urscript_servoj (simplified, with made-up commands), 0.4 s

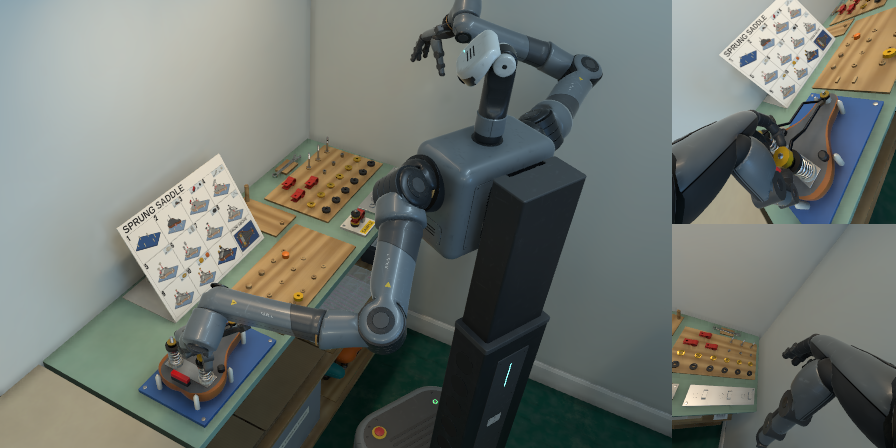R joints 61 87 -32 123 80 -85 53, 550 -253 501, 0 0 -100, 100 0 0, 96, tips 17 -13 122, 29 106 123, 6 107 125, -18 107 121. L joints -50 38 49 101 87 -63 -46, 170 663 130, -2 -2 -100, -100 -2 2, 18, tips 17 -22 107, 26 -71 108, 6 -43 71, -13 -40 63. Torso joints 759. Base. Camera -789 953 1287, 65 -44 -62, -54 -84 3
right: servoj([1.0571, 1.5132, -0.5560, 2.1523, 1.3950, -1.4771, 0.9170])
right: rq_move(0)
right: set_thumb([0.017, -0.013, 0.122])
right: set_index([0.029, 0.106, 0.123])
right: set_middle([0.006, 0.107, 0.125])
right: set_ring([-0.018, 0.107, 0.121])
left: servoj([-0.8697, 0.6669, 0.8575, 1.7621, 1.5116, -1.1036, -0.7962])
left: rq_move(207)
left: set_thumb([0.017, -0.022, 0.107])
left: set_index([0.026, -0.071, 0.108])
left: set_middle([0.006, -0.043, 0.071])
left: set_ring([-0.013, -0.040, 0.063])
set_torso([0.759])
set_base([0.000, 0.000, 0.0000])

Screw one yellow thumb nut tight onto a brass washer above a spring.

right: servoj([1.0588, 1.5122, -0.5559, 2.1505, 1.3955, -1.4781, 0.9162])
left: servoj([-0.8164, 0.3846, 0.7582, 2.0396, 0.6392, -1.0048, 0.3254])
left: rq_move(204)
left: set_thumb([0.017, -0.021, 0.107])
left: set_index([0.026, -0.070, 0.108])
left: set_middle([0.006, -0.044, 0.074])
left: set_ring([-0.013, -0.040, 0.066])
set_torso([0.758])
set_base([0.000, 0.000, 0.0002])
